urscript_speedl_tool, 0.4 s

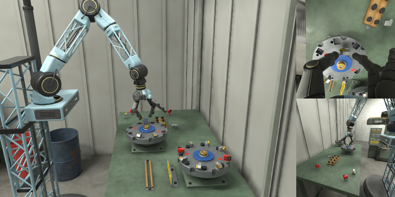R -35 573 1439, 10 99 3, 96 -10 26, 41, tips 0 -33 176, 30 124 157, 0 31 178, -30 124 157. Base. Camera 1595, -1 31 95, 100 3 0

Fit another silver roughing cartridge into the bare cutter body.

speedl(in_tool([0.001, -0.006, 0.043, 0.00, 0.00, 0.02]), a=5)
rq_move(208)
set_thumb([0.000, 0.017, 0.000])
set_index([0.000, 0.000, 0.000])
set_middle([0.000, -0.018, 0.000])
set_ring([0.000, 0.000, 0.000])
set_base([0.000, 0.000, 0.000])
